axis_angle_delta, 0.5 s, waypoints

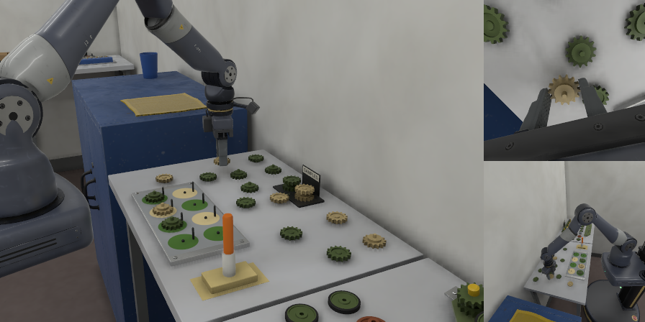R 584 81 842, 0 0 -100, -50 -87 0, 42. Base. Camera -113 -849 1275, 59 72 -36, 77 -64 -1

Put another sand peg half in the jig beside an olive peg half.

position: -11.6 -4.7 2.1; rotation: -0.09 0.38 0.92 1.3; gripper: 3.2
base: 0.0 0.0 0.0
